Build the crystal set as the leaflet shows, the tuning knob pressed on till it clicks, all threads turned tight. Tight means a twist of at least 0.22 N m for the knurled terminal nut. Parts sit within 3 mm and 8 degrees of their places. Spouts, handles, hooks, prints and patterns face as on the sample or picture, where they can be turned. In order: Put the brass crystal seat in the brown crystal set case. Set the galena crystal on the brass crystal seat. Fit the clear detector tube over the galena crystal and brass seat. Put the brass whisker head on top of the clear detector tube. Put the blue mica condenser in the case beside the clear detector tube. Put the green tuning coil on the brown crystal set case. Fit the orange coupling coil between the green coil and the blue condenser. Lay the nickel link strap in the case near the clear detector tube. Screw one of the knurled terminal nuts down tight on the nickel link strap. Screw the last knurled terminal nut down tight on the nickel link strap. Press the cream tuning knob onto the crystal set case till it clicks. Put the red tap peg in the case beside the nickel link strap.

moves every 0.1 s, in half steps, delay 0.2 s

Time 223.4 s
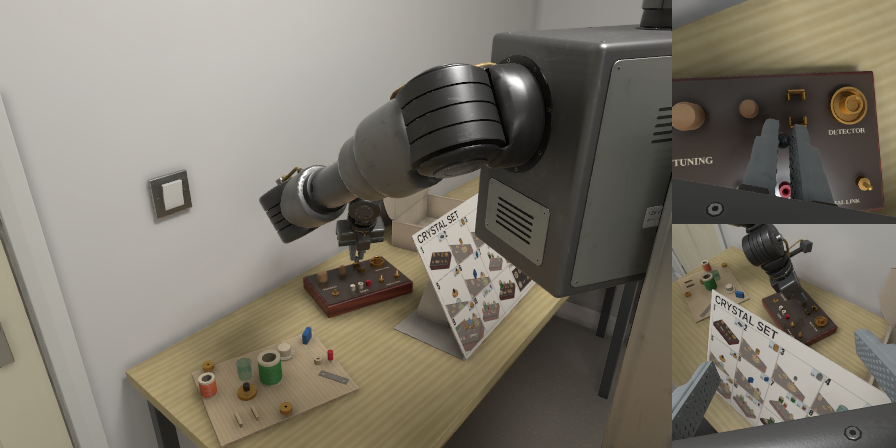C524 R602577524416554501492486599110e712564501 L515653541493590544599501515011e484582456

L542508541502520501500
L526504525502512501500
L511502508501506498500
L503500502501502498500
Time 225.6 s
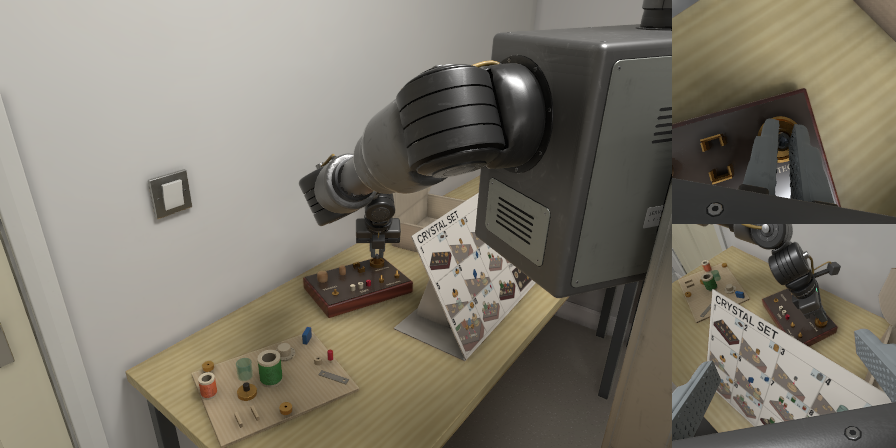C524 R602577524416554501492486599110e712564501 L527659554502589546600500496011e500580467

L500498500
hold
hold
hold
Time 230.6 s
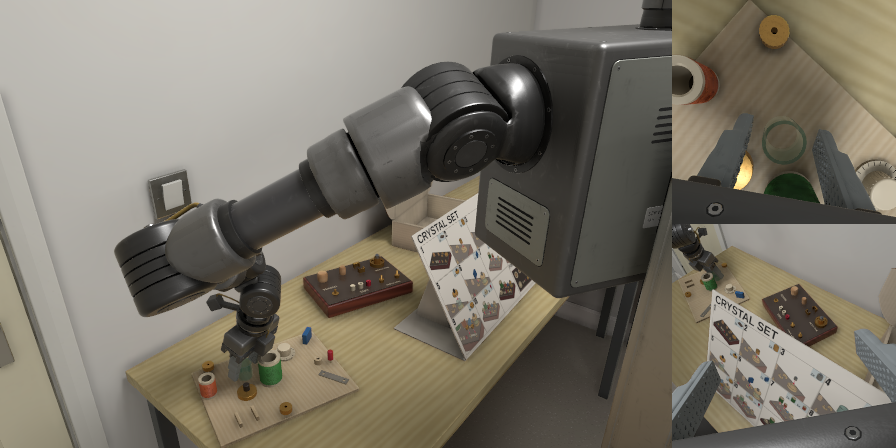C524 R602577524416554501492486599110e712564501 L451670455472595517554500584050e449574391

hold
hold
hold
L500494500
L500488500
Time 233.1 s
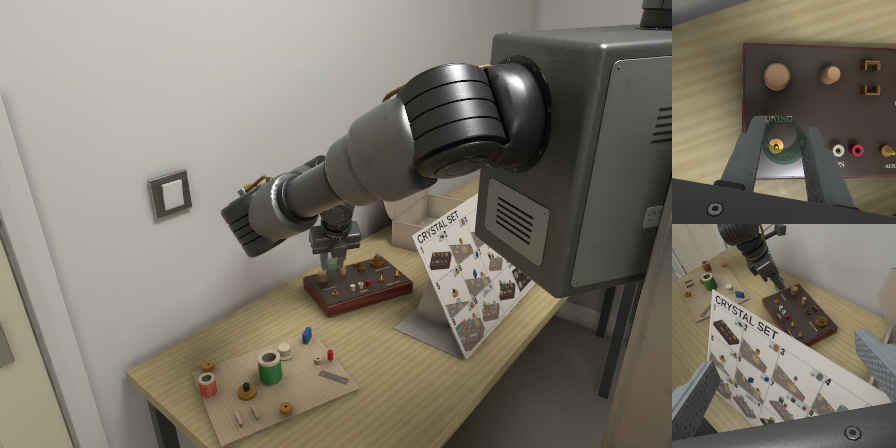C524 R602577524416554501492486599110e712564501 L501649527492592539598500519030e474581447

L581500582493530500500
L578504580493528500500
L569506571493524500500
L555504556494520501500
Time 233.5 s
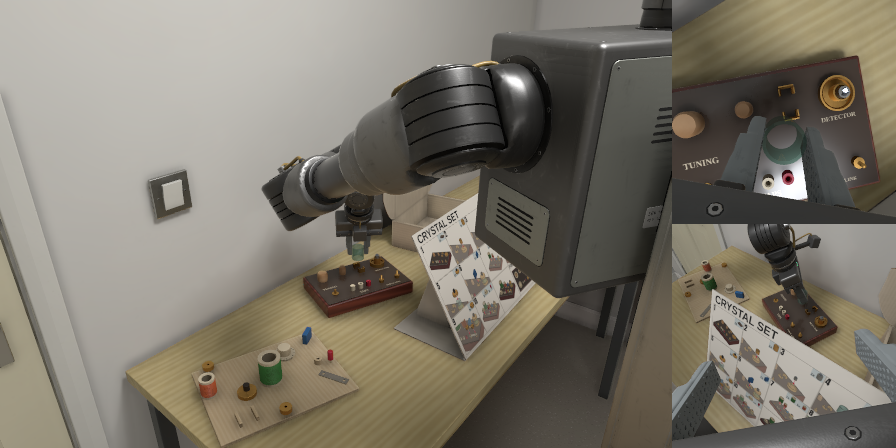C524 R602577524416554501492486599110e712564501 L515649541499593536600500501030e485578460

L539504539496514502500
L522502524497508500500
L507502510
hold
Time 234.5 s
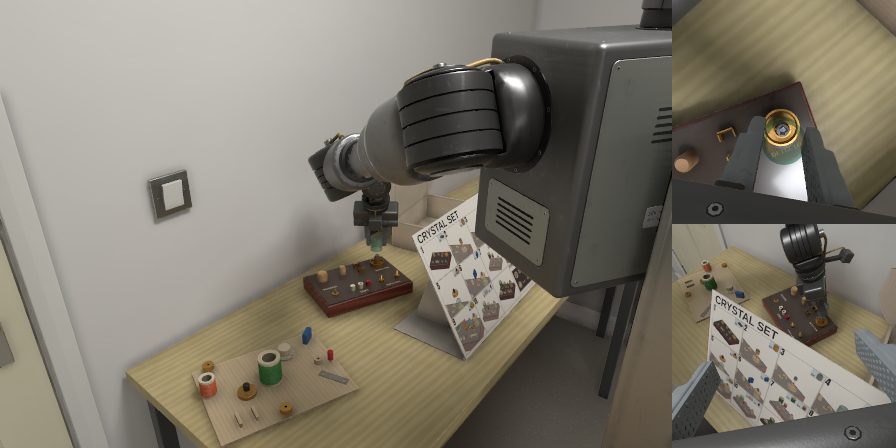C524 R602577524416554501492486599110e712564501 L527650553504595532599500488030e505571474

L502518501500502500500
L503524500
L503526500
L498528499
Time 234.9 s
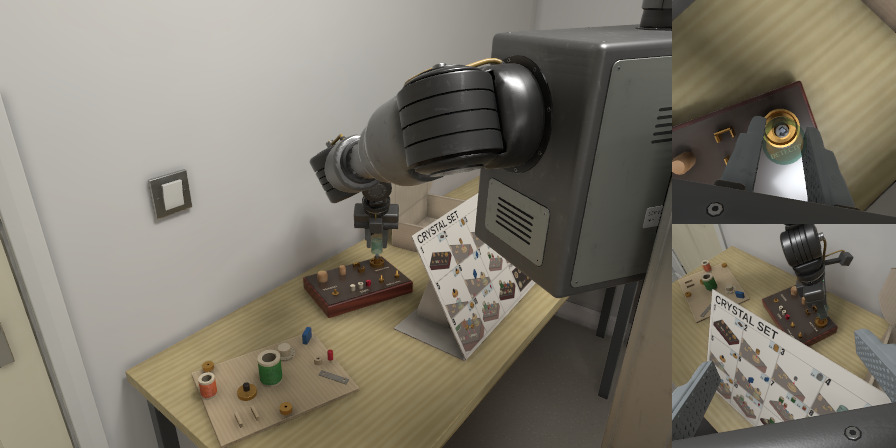C524 R602577524416554501492486599110e712564501 L527653553504595532599500488030e506571474

L498526499
L500522500
L500516500
L500510500
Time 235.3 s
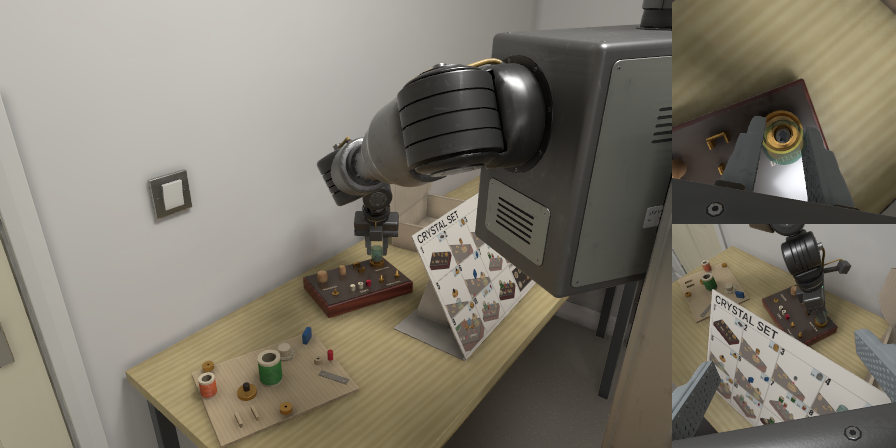C524 R602577524416554501492486599110e712564501 L527658553504595532599500487030e509573474

L500508500
hold
hold
hold
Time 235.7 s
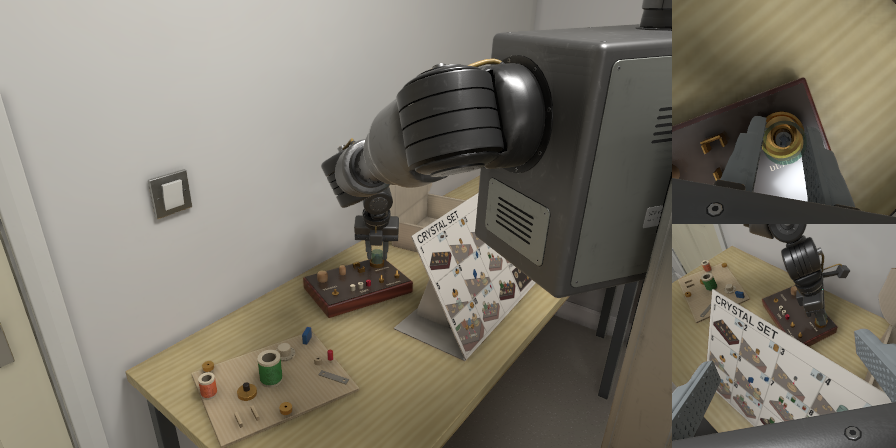C524 R602577524416554501492486599110e712564501 L527661553504595532599500487030e511574474

L500500500500500500513
hold
hold
hold
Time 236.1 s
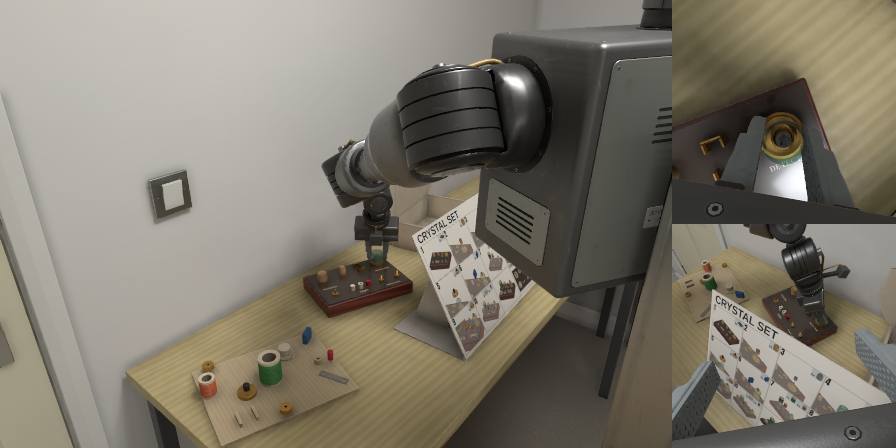C524 R602577524416554501492486599110e712564501 L527661553504595532599500487043e510574474

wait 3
L500494500
L498486499
L498474499
L496464495500498500500
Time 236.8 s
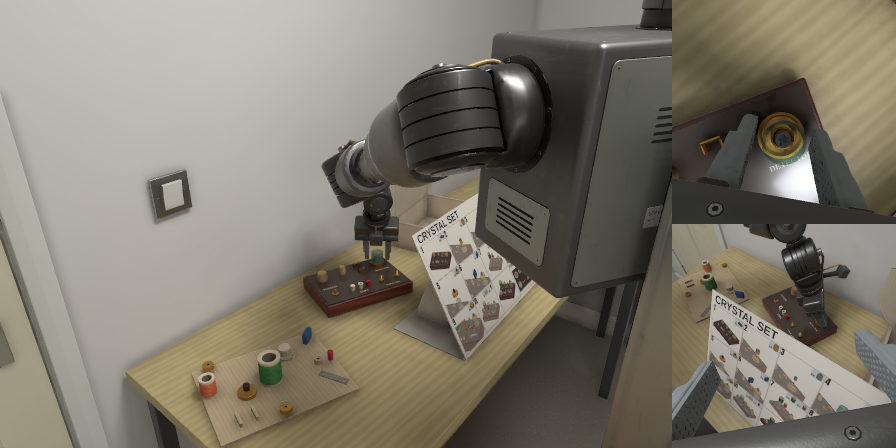C524 R602577524416554501492486599110e712564501 L527660553504595532599500487043e510574474

L490454483
L479454467503496500497
L465462447504492498497
L454474428504490498500
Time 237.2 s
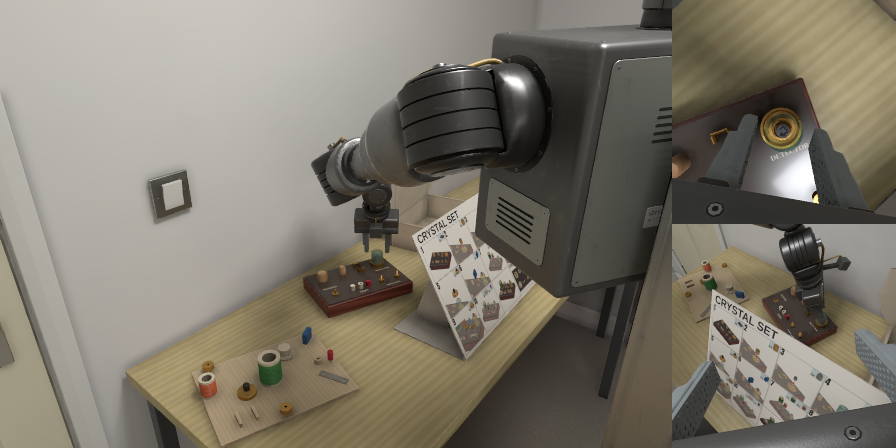C524 R602577524416554501492486599110e712564501 L526652551504595532599500488043e500573471

L443484413506488499500
L439492405506486499500
L437498401506484499500
L437500401503484500496
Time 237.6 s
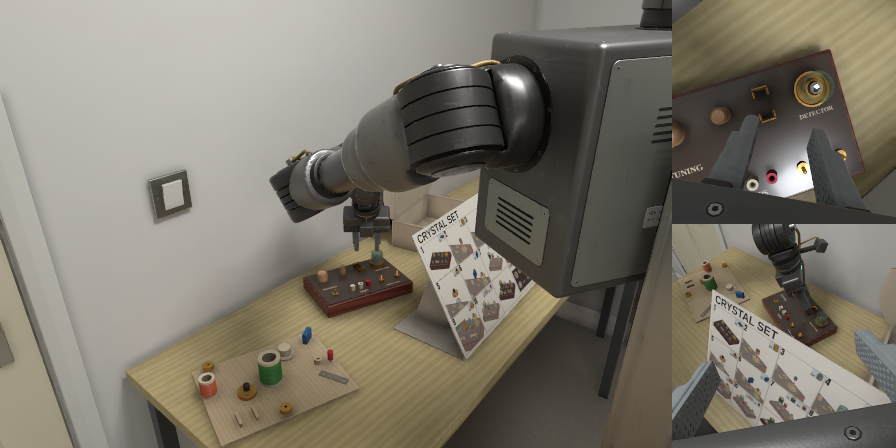C524 R602577524416554501492486599110e712564501 L516647536501593537600500496040e481578456

L435504399503486500500
L434506401503486500500
L432508400503484500500
L434508401503484500497
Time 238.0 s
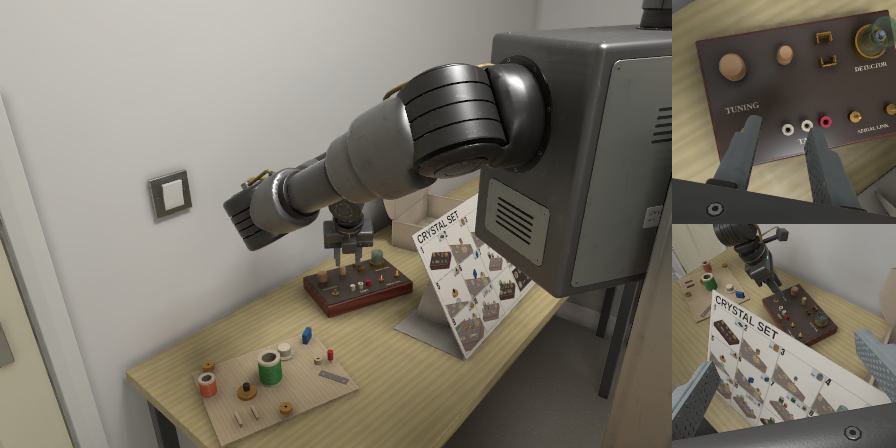C524 R602577524416554501492486599110e712564501 L505647519498592539600500505036e469579443

L436510402503486500500
L436510402502486501500
L436510402500486500500
L436510402500486500496
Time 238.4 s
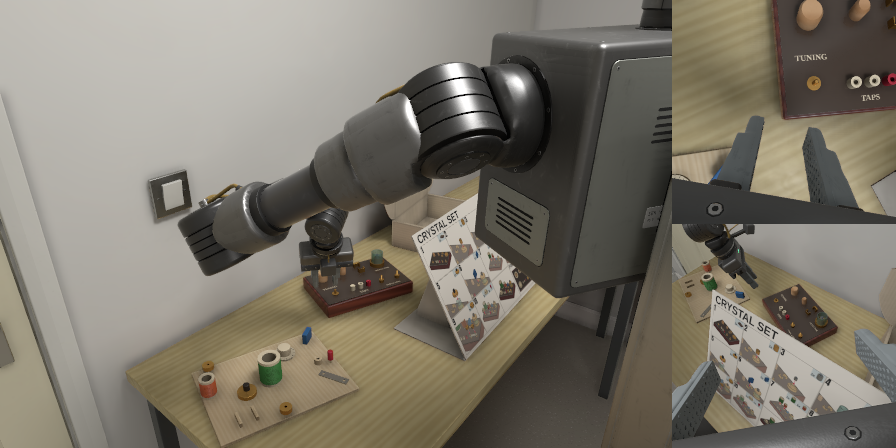C524 R602577524416554501492486599110e712564501 L490649496493591541599500517033e455577417

L436512402500486500500
L436512402502486501500
L436512402503486500500
L436512402500488500500
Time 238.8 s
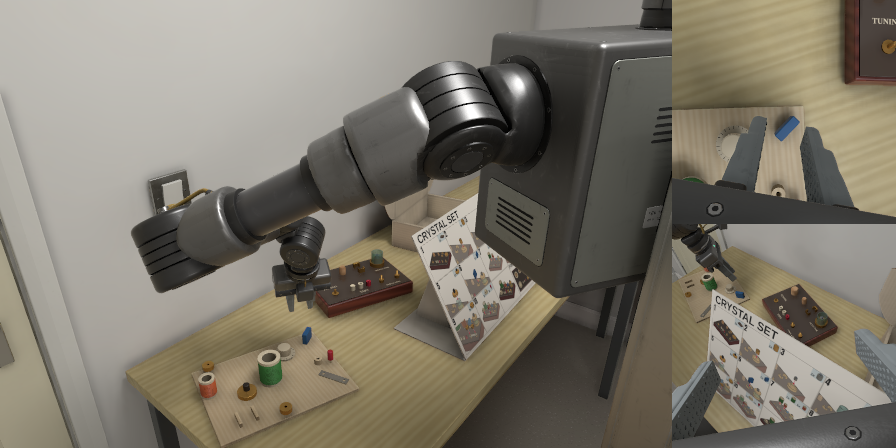C524 R602577524416554501492486599110e712564501 L478651479489591540597500526029e449572401

L436514402500490500500
L439514405500490500497
L446512415500492500500
L455510429500494500500
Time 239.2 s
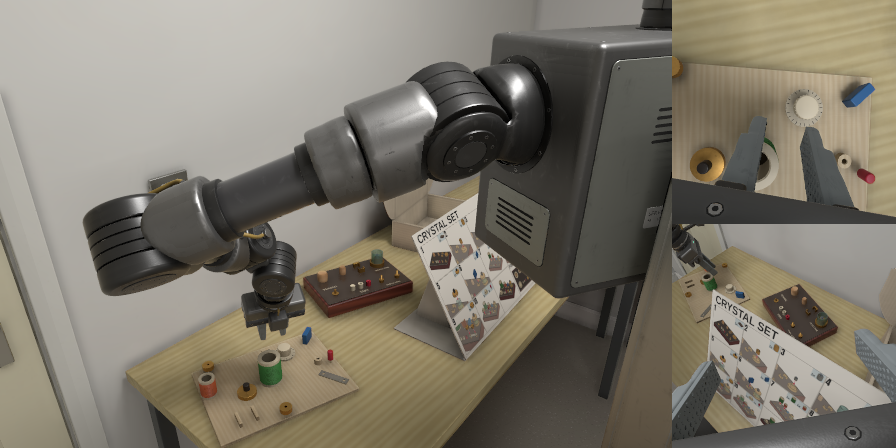C524 R602577524416554501492486599110e712564501 L464654457485591540594500535029e444557379

L469506452500496500500
L481504471500496500500
L492502487
L496502495
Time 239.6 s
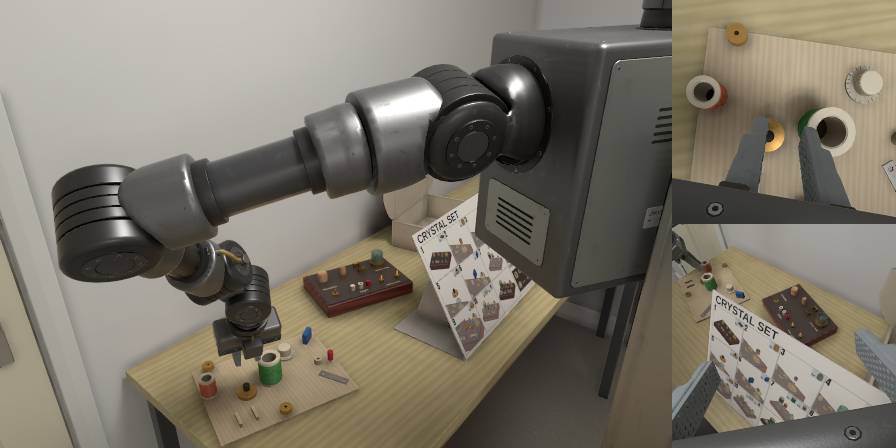C524 R602577524416554501492486599110e712564501 L456655444484591539592500539026e443550374

hold
hold
hold
L502506501
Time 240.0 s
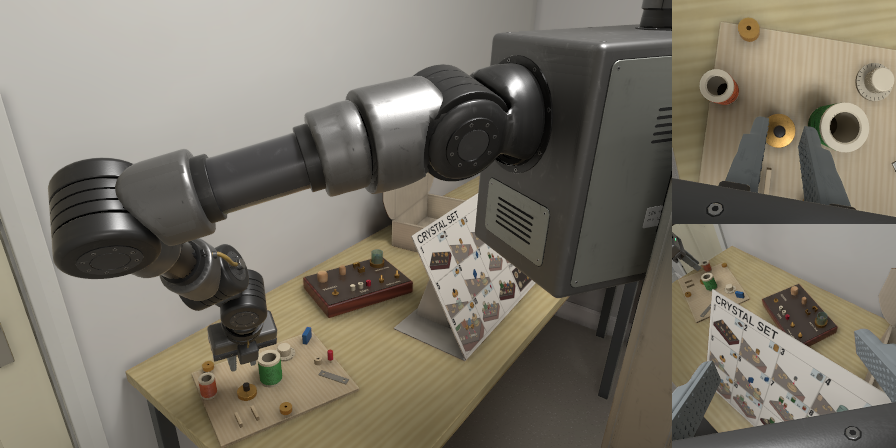C524 R602577524416554501492486599110e712564501 L455656443483591539592500539026e443549373

L502514501
L502528501
L500538500
L500544500
L500544500
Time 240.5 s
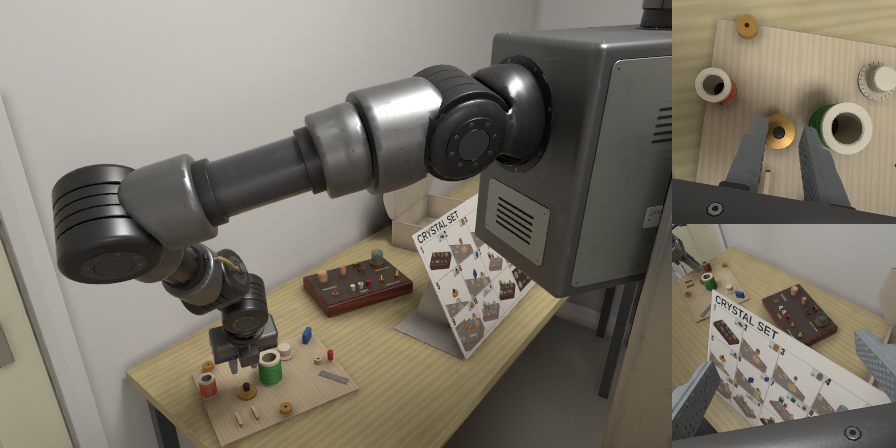C524 R602577524416554501492486599110e712564501 L455659443483591539592500539026e444553374

L501540498
L500532500
L500520500
L500510500
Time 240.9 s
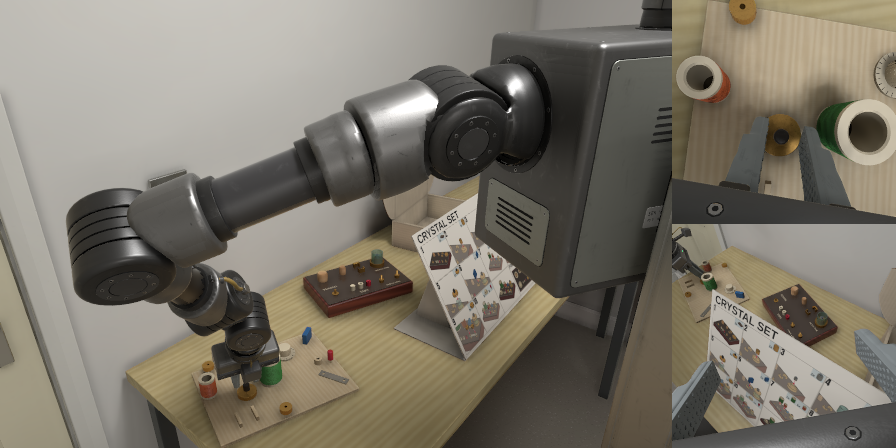C524 R602577524416554501492486599110e712564501 L455668443484591539592500539026e445560375

hold
hold
L500500500500500500483
hold
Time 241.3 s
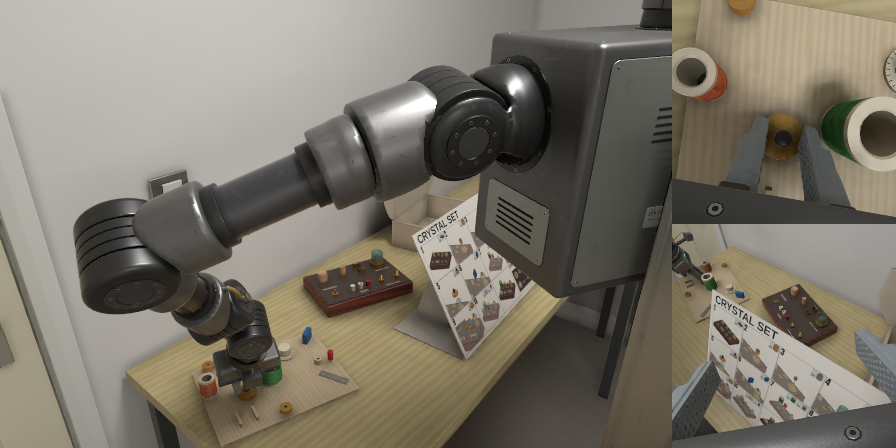C524 R602577524416554501492486599110e712564501 L455670443483591539592500539026e446561375

hold
hold
hold
hold
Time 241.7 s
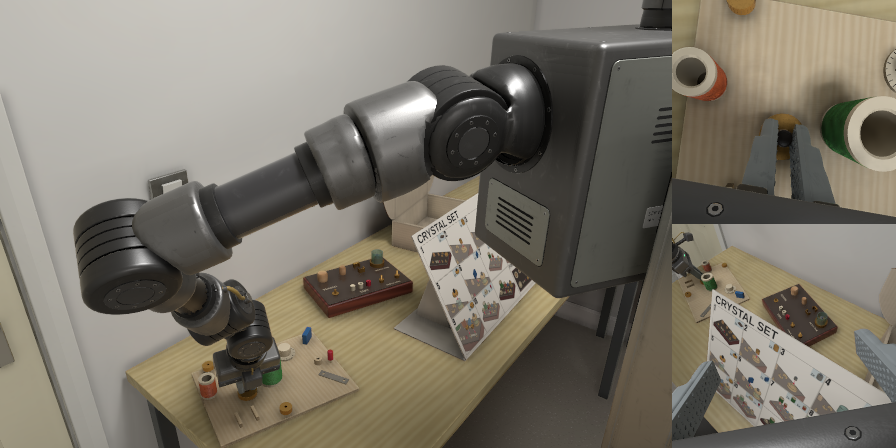C524 R602577524416554501492486599110e712564501 L455670443483591539592500539012e446561375

L500494500500500500497
L500488500
L500474500
L500464500
L500450500
L502442501
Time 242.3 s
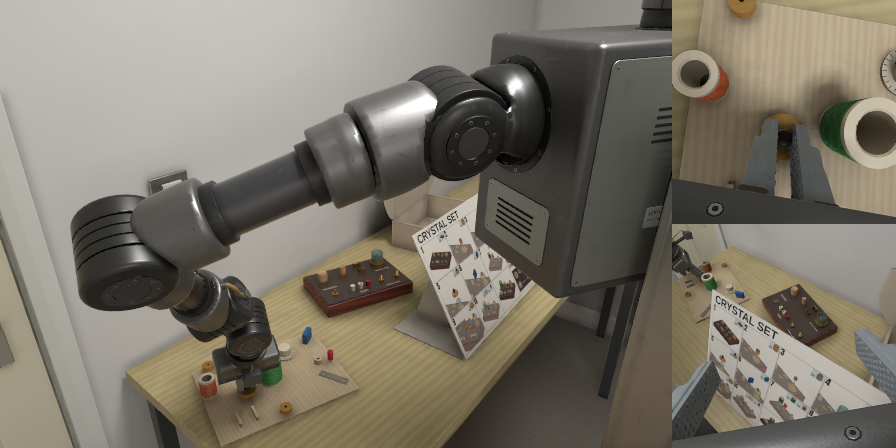C524 R602577524416554501492486599110e712564501 L455668443484591539592500539012e445559375

L502436504
L507438510500502500500
L515446526502504501500
L525456544502506501500
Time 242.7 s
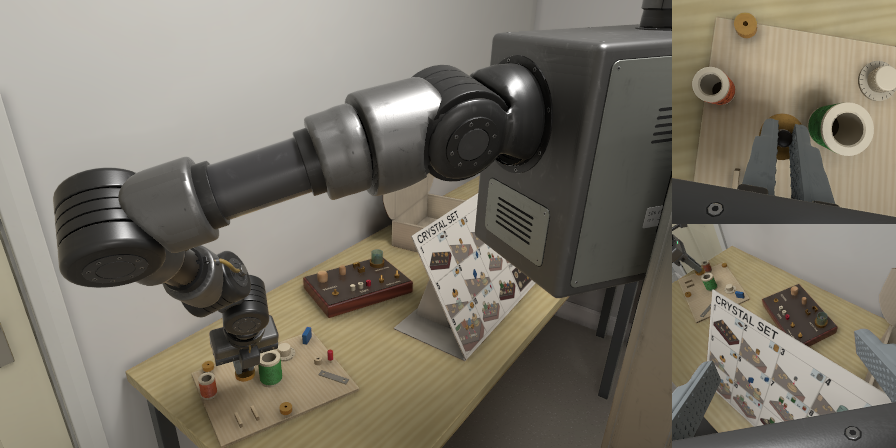C524 R602577524416554501492486599110e712564501 L455655444483591539592500539012e443549373

L537466565503508500500
L548474580501510498500
L554482592500512500500
L559486599502512501500
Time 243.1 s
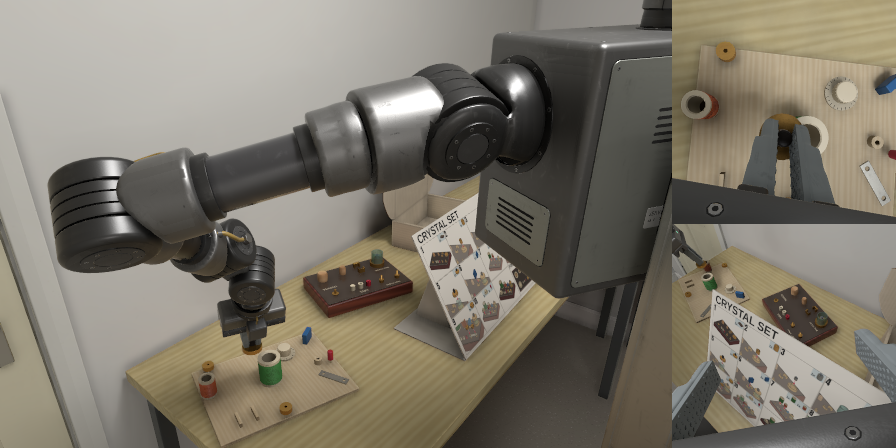C524 R602577524416554501492486599110e712564501 L460647451484590541593500536012e442550376

L562492598502512501500
L563492597500512500500
L563494597500512500500
L563496597500512500500
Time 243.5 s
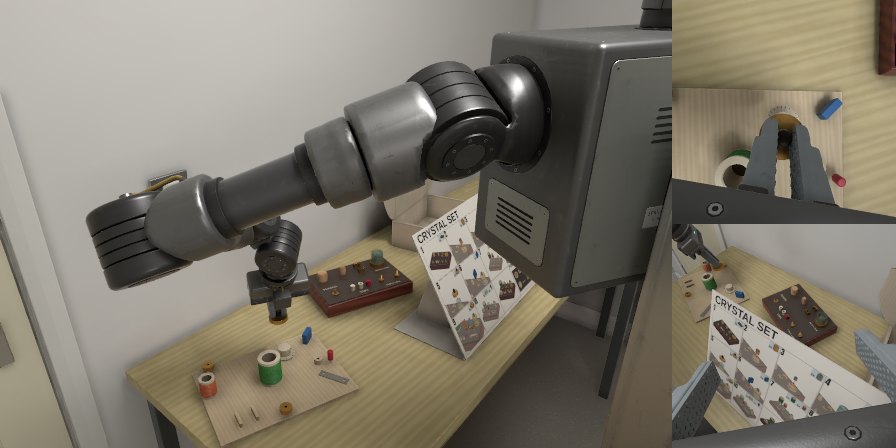C524 R602577524416554501492486599110e712564501 L471644470488590543596500528012e445564390

L564500595500512500500
L564500595500512500500
L562502594500510500500
L564502595500510500500
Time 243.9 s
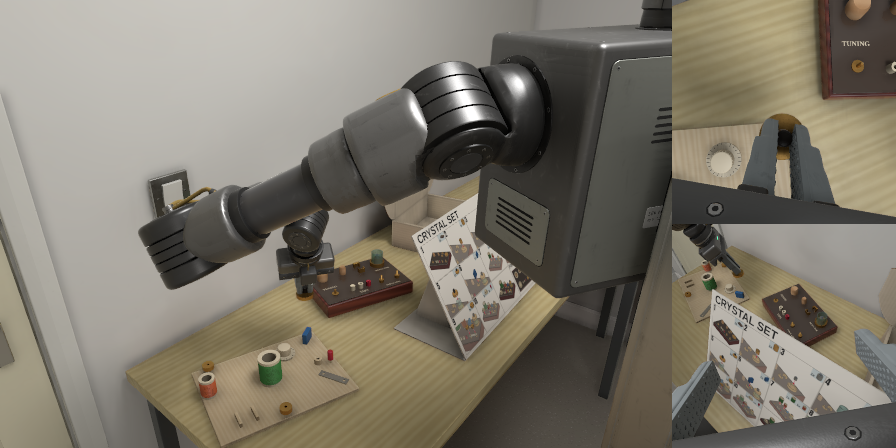C524 R602577524416554501492486599110e712564501 L486644493492590543598500518012e454577416

L565504593500510500500
L565506593500510500500
L565508593500510500500
L565506593502510501500
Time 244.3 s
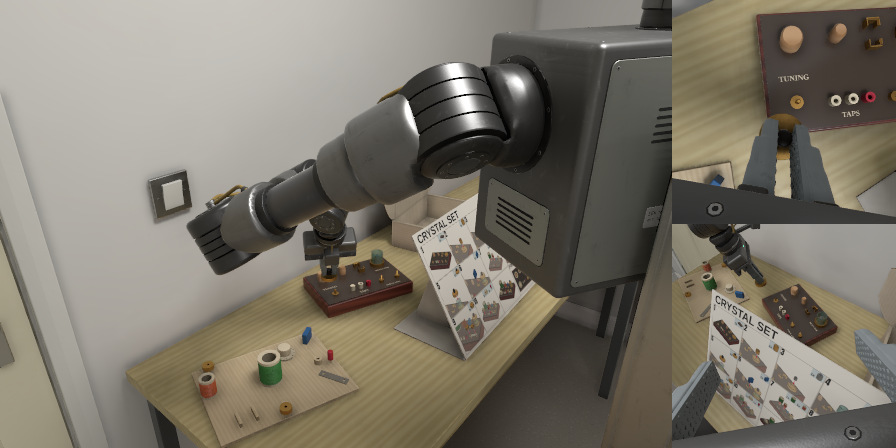C524 R602577524416554501492486599110e712564501 L499645512495590544599500511012e465581435

L564508592502510501500
L565508593500510500500
L565510591498510499500
L562510588500510500500
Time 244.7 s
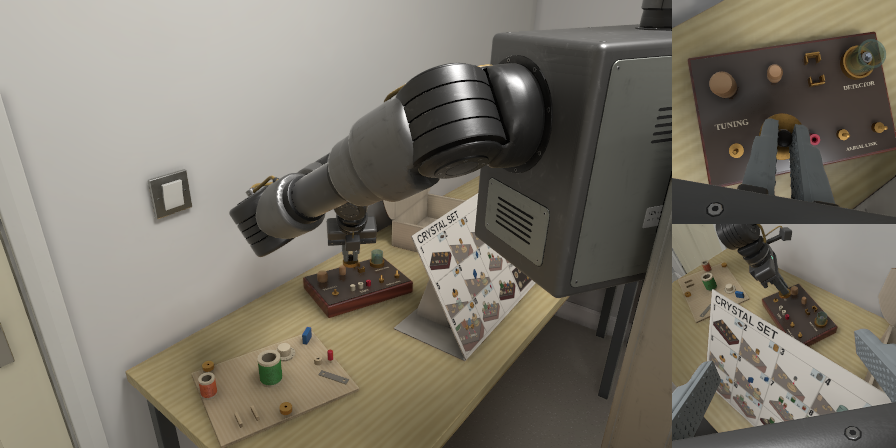C524 R602577524416554501492486599110e712564501 L512647531498590544600500504012e479582451

L553510577500508500500
L542508564500506500500
L528504543500504500500
L517502528
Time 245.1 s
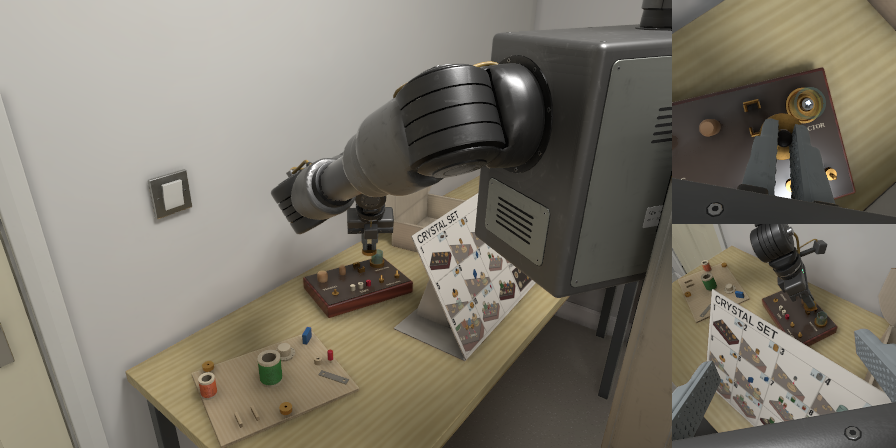C524 R602577524416554501492486599110e712564501 L522649546501590543600500498012e490579462

hold
L502500504
hold
hold
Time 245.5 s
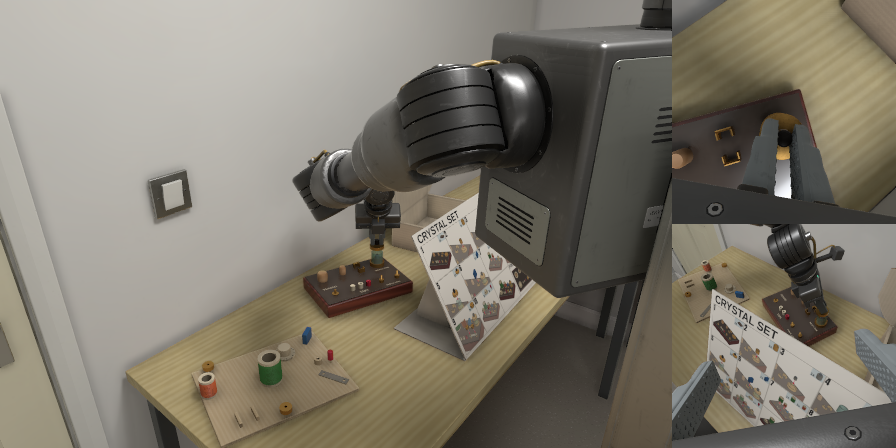C524 R602577524416554501492486599110e712564501 L527649553502591542600500496012e498577468

hold
L500502500
L500506500
L500510500
L500514500
L501516498
